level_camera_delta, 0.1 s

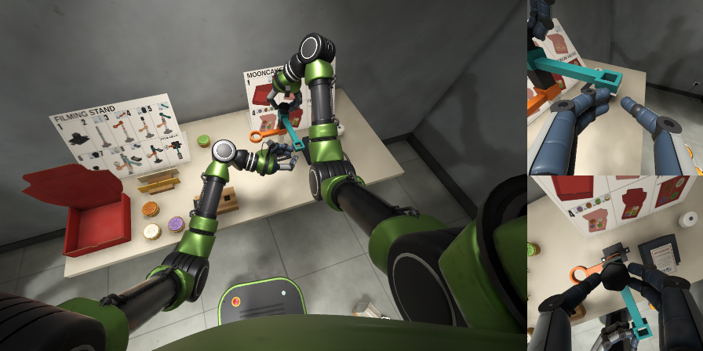R 73 564 622, 1 98 17, 100 -1 1, 36, tips 0 -28 145, 12 26 146, -12 24 147. L 95 625 452, 79 34 51, 54 0 -84, 15, tips 0 16 145, 12 -15 146, -12 -15 146. Camera 1672, 0 86 51, 100 0 0

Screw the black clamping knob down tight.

R499500499500484501496t500503499i500498500m500498500 L500500500500500500501t500500500i500500500m500500500
